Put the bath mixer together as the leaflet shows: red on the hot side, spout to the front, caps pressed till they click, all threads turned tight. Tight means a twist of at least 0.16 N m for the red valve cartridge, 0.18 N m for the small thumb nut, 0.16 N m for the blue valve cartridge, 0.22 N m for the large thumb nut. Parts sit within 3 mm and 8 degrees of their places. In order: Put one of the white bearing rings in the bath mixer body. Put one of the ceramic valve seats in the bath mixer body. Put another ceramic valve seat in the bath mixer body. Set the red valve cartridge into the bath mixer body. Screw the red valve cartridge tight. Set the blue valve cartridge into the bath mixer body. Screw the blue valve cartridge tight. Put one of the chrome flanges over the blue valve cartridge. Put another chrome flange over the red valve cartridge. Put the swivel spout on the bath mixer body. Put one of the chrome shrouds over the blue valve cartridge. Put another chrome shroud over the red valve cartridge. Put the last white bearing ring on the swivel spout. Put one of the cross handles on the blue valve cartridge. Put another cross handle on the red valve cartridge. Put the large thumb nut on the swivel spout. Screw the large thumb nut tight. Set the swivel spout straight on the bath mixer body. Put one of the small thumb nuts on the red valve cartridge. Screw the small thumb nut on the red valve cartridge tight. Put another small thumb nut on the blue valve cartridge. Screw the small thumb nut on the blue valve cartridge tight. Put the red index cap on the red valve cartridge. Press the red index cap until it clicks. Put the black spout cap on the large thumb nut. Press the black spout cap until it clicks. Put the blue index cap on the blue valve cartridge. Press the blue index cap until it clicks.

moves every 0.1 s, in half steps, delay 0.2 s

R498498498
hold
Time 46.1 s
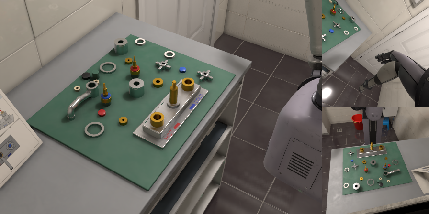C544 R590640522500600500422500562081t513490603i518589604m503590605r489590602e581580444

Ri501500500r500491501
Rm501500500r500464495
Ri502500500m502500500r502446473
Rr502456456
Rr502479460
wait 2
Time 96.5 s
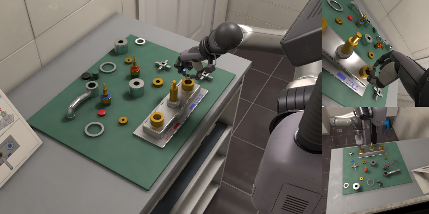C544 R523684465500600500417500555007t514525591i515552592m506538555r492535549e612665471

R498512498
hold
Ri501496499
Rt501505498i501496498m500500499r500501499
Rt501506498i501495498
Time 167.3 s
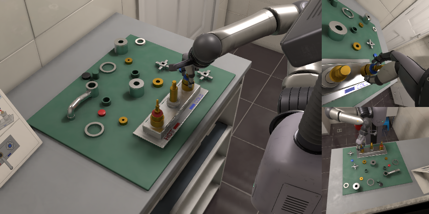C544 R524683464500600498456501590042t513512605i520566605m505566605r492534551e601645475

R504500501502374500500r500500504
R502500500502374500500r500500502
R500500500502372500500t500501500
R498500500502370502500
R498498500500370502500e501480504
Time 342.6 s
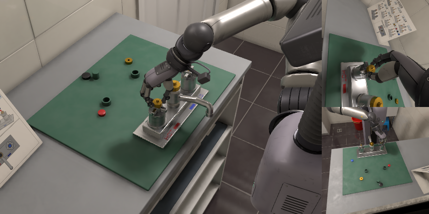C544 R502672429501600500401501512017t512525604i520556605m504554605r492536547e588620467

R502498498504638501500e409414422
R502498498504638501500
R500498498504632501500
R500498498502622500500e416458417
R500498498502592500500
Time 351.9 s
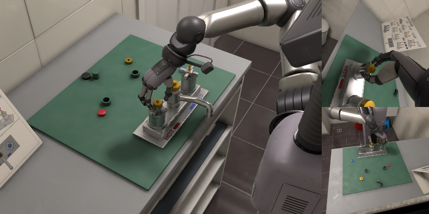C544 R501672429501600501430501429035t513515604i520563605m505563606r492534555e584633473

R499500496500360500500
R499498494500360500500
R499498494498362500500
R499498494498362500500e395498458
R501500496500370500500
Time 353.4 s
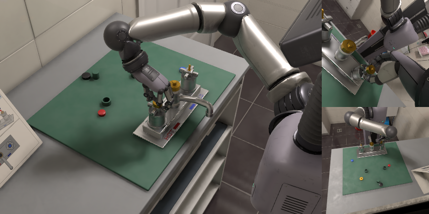C544 R501672429500600500586500450033t513516604i520562605m505562606r492534555e548629460

R500500498500504500500t500500499
Rt501507498i499496499m500497499
R500500498500504500500t501515496i499492498m500495497r500500498
R500498498500506500500t502520494i499489497m500493496
R500498498502514500500r500500497
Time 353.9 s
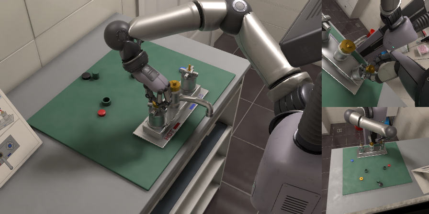C544 R501672429500600500585500447019t513523604i520555605m505554605r492534555e549628460

R501498496502528500500t502519494i498489497m500493498
R500498498502564502500t502516495i498490497m500494498r500500498
R500498498500600502500t502513497i498492498m500495499r500500498
R500498500500626502500t503513496r500500498
R500498500498634500500r500500498
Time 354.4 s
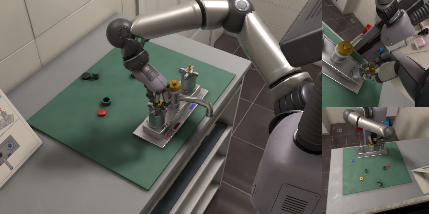C544 R501672429500600501563501423018t512524604i520555605m505554605r492534551e555627463

R500498500500636500500t503515496m500495498r500500498
R500498500500638502500t503516495i499490497m500493497r500501498
R500500500500638502500t503518494i498489496e610508523
R500500500500636502500t503519494i498488496m500492497r500501499
R500498500500634502500r500501499e585498503
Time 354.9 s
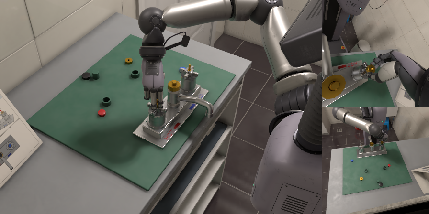C544 R501672429500600501477502403018t512524604i521555606m505554605r492534548e577627470

R502498498500632502500
R502498498500630502500
R502498498500626502500
R502500498500626502500e504406437
R502500498500626500500e476424445
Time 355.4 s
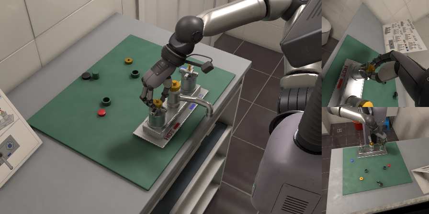C544 R501672429501600500403501475018t512524604i520555605m505554605r492535547e591620467

R502500498500628500500e445450461
R500500498502632500500e414468470
R500500498502636500500e398468462
R500498498502638500500
R500500498502632500500e401454422
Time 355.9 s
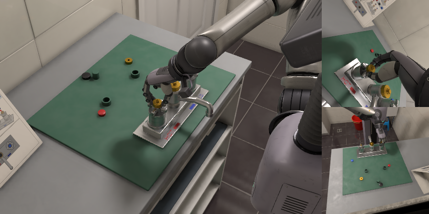C544 R502672429501600500424501565018t513524604i520555605m506554605r492535547e579608457

R501500496502624500500
R501500496502596500500
R500498498502556500500
hold
Rt502512497i499492498m499496499r500501499
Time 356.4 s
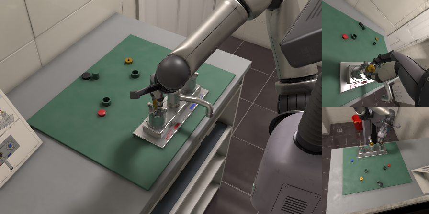C544 R502672429500600500493500600018t513524604i520555605m506554605r492535547e562600443

hold
R500500498500500500500
Rm500497498e499504506
hold
Rt502511497i498493498
Rt502512497
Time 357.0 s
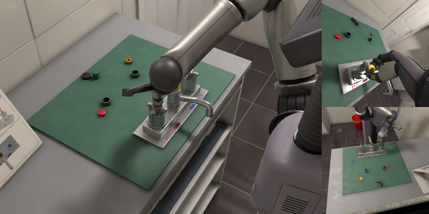C544 R502672429500600500497500600018t513524605i521555606m505554605r492536546e562601443

Rt501506499i499496499m500498500
Rt500500501i501500500m500499500
R502498500500492500500t500498500i501501500m500501500
R500498500500482500500t500497500i500503500m500503500
R500500500500454500500t500497499i500504500m500504500
R500500500500416500500t500493499i499507500m500508500r500499502e555522556
R500500500500384500500t500495500m500506500r500499504
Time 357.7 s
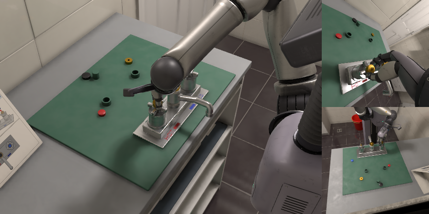C544 R502672429500600500491500600024t513521605i521557606m505556605r492536546e564601444

R500498500500368500500r500499505e592568601
R500498498500362500500t500499500r500499505e590600611
R498498498500362500500r500499504
R498500500500364500500r500499504e572618582
R498498502500366502500
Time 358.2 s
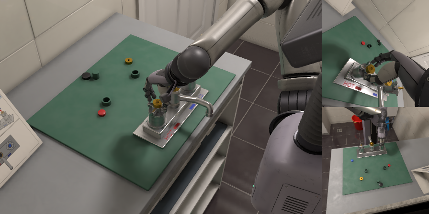C544 R502672429501600500412501548035t513515605i520564606m505563605r492534553e581616464

R498498500500368502500
R498498500500368502500
R496498499502368500500
R496500499502364500500
R497500497500362500500
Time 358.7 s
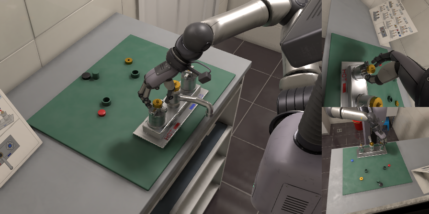C544 R502672429501600500412501453035t513515604i520564606m505563605r492534555e588633473

R497500495498360502500
R497498495498360502500
R499498494498360502500
R499498494500362500500
R499498494500362500500e392498461
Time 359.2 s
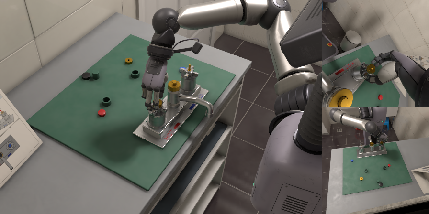C544 R501672429500600501485501401035t513515604i520564606m505563605r492534555e570632471

R499498496500366500500
R501500496500372500500
R503500497502396498500e440482458
R503498497502434498500
hold
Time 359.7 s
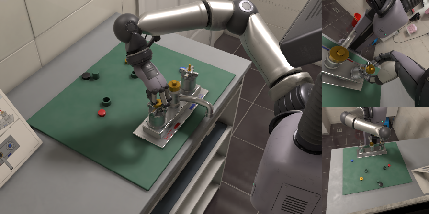C544 R501672429500600500575500434035t513515604i520564606m505563605r492534555e550631462

hold
hold
hold
R501500496500502500500t500507500i499494500m500494500
Rt500511500m500490500e505490497
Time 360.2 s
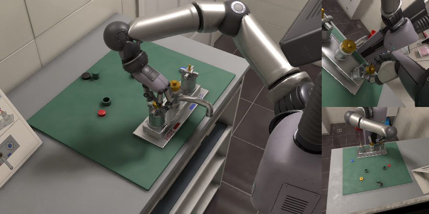C544 R501672429500600500587500450035t513515604i520564606m505563605r492534555e548629461

R500500498500504500500t500507500i500493499m500495500
Rt500504500i500493500m500495500e506482493
R500498498500504500500t500502499i500498499m500500499
Rt501510497i499496498m500496498r500500498
R500498498500504502500t502517494i499493497m500494497
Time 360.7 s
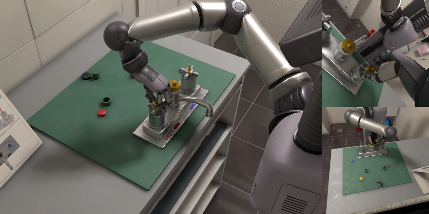C544 R501672429501600500586500448021t513522605i520556606m505555605r492534555e549627460

R500498498502506502500t502519494i499491498m500493498r500500497
R501498496502514500500m500492497
R501498496500528500500t501511497i499493498m500495498r500500498
R500498498500564500500i499494498r500500498
R500498498500600502500t502512497r500500498
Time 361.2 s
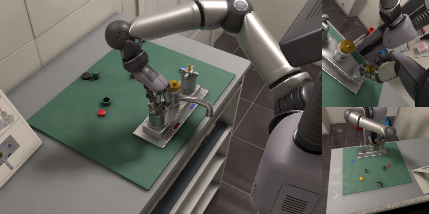C544 R501672429500600500579500439018t512524604i520555605m505554604r492534552e550627460

R500498500500626500500r500500498
R500498500500634500500
R500498500500638500500t502513496r500500498
R500498500500638502500t503515495i498492498m500494498r500501498e612506532
R500498500500638502500t503517495i498491498m500493498
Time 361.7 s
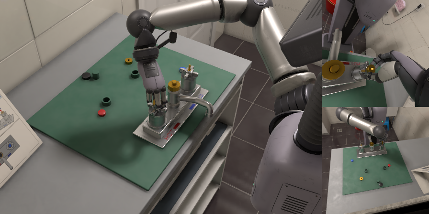C544 R501672429500600501508501400019t512524604i520556605m505554604r492534549e567626468

R500498500500636502500t503517494m500492497e599506514
R500498498500634502500i499490497r500501499
R500498498500632502500
R500498498498628502500
R501498496498626502500e530412441
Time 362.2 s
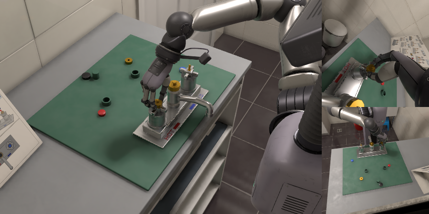C544 R501672429501600501414501449018t513524604i520556605m506554604r492536547e587625470

R502498498500624502500e507408434
R502498498500622502500e481424440
R502498498500624500500e451446454
R500498498500630500500e421466468
R500498498502636500500e395482474
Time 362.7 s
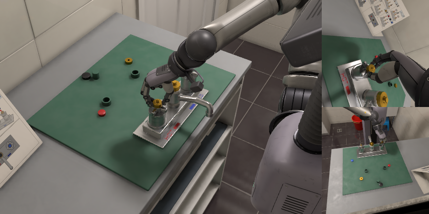C544 R502672429501600500407501537018t513524604i520556605m506554604r492536547e588608458

R501498496502638502500e388480460
R499498496502634502500
R499498496502626502500e410470428
R499498496502600500500t507517495
R500498498500562500500
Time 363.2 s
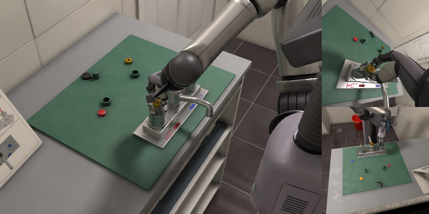C544 R502672429500600500479499598017t508525603i521554605m506553604r492536547e567602448

R500498498
Rt512517495
hold
hold
R498498498500500500500t507510498i498495499m499496499
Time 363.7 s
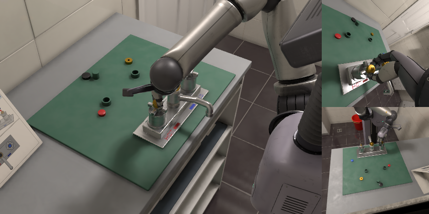C544 R502672429500600500497500600017t508525603i521554605m506554604r492536547e562601443

R498498500500498500500t500501500i500499500m500499500
Rt500499500i500501500m500501500
R498498498500496500500t500498500i500503500m500503500
R498498498500488500500t501497500i500504500m500504500
R498498498500472500500t503493500i500507500m500507500r500499502
R500500500500444500500t504493500r500499504
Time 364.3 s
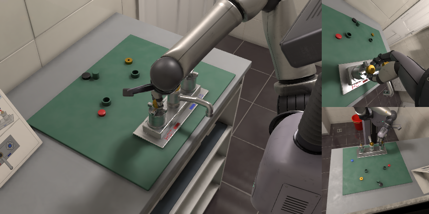C544 R501672429500600500494500600023t506522604i521557605m505557605r492536547e562601444

R502500498500416500500t504495500i499504500r500499504e555524558
R502500498500396500500t503498501m500502501r500499505
R500498498500390500500t502500501r500499505
R500498500502394500500e573562576
R500498498502408500500t501500500
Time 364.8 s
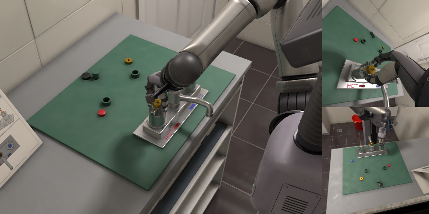C544 R501672429500600500439500579035t511515604i520563605m506563605r492534553e574606455

R500500498502438500500t501500500
hold
R498498498500490500500
R498498498
hold
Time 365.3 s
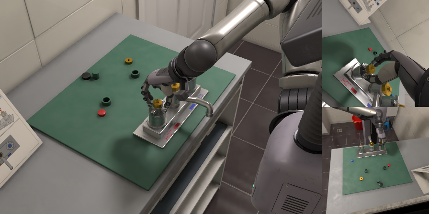C544 R501672429500600501411499546035t512515605i520563605m506563605r492534555e582615464

hold
Rt500505500i500497501m500495500
R500500498t500512500i500489501m500488500
Rt500512500i500488500
Rt501508499i499495499m500496499
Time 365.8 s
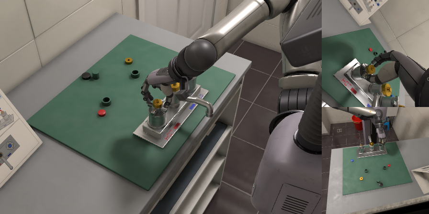C544 R501672429500600500411499546027t512520605i520560606m506558606r492534555e582615464

Rt502518494i498493497m499492496r500500498
R500500498500502498500t503528488i498488495m499487493
Rt504529487i498485495m499486493r500500497
R498498498500502500500t504529487i498484494m499485493
R498498500500504500500r500500498
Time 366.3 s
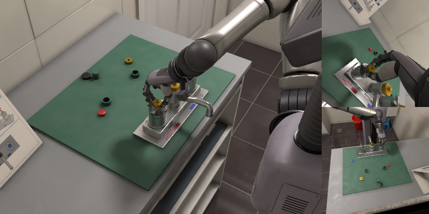C544 R502672429500600500411500547017t512525604i521555605m505554605r492534553e582615464

R498498500500512500500r500500498
R498498500500536500500i497485495r500500498
R500498498500562500500e460458460
R498498498500576500500t505529487r500500498
R498498498502572500500
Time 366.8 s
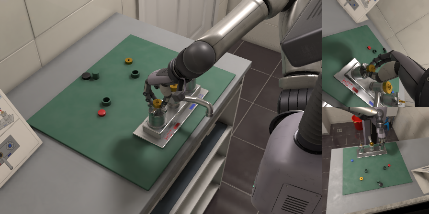C544 R502672429500600500421500561016t510526604i521555605m504553605r492534550e579611460

R498498498502550500500
Rt511528488m501486494r500501499
Rt513527488i497487495
Rt514526489i497488496m500487494r500501499
Rt514525490
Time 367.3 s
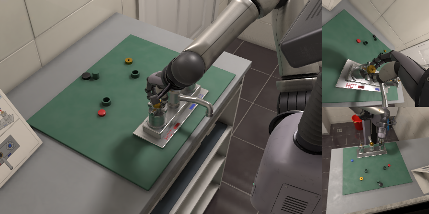C544 R501672429500600501446499584015t506526603i521553605m506554605r492535548e572605453

R500498498500504500500t514524490i497489496m499488495r500501499
R500498500500522500500
R500498500500540500500t515523491e473488475
R500498498500538500500m500489495
hold
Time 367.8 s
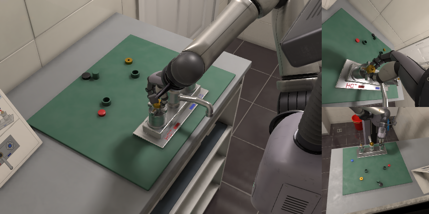C544 R502672429500600500454500589015t506526604i521554605m505553605r492536547e570604451

Rt516524490
Ri497488496
hold
R498498498500506500500t517525489i497487495m499489495
R495498497500522500500
